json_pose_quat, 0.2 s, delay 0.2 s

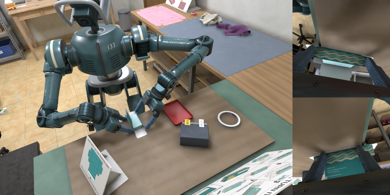R 415 61 27, -15 65 -75, -98 -22 0, 66. L 396 138 32, 15 -61 -78, 97 22 1, 110. Base. Camera 1005 97 693, -74 9 -66, 20 98 -9
{"right": {"position": [0.415, 0.061, 0.027], "rotation": [0.222, -0.730, 0.583, 0.279], "gripper": 0.066}, "left": {"position": [0.396, 0.138, 0.032], "rotation": [0.265, 0.588, 0.736, -0.205], "gripper": 0.110}, "base": [0.000, 0.000, 0.000]}

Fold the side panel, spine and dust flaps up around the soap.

{"right": {"position": [0.415, 0.062, 0.028]}, "left": {"position": [0.399, 0.130, 0.032], "rotation": [0.280, 0.582, 0.731, -0.220]}}
